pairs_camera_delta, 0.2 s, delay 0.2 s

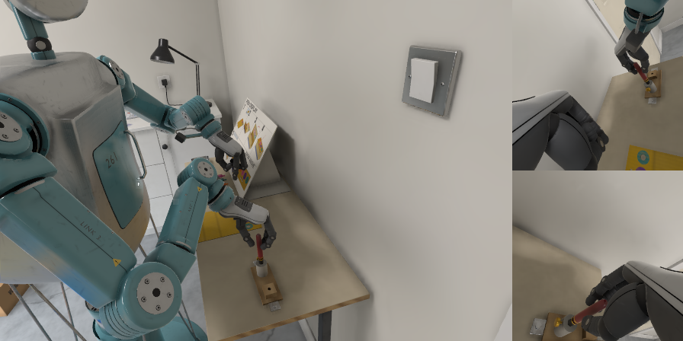R 5 175 735, 15 88 45, 97 -4 -25, 14, tips 15 30 124, 24 59 126, 6 61 125. L -63 16 892, 15 89 43, -87 -9 48, 0, tips 21 -44 80, 17 -48 124, 6 -44 74. Base. Camera 1353, -8 -88 -47

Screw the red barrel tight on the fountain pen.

R: position x=+1 y=+1 z=-2 rotation rx=-4.1 ry=-43.5 rz=-22.8 grip=+6 thumb thumb_x=+0 thumb_y=-1 thumb_z=+1 index index_x=-1 index_y=+6 index_z=-1 middle middle_x=+0 middle_y=+5 middle_z=-1 | L: position x=+0 y=+0 z=+0 thumb thumb_x=+0 thumb_y=+0 thumb_z=+0 index index_x=+0 index_y=+0 index_z=+0 middle middle_x=+0 middle_y=+0 middle_z=+0 | base forward=+0 left=+0 turn_left=+0.0
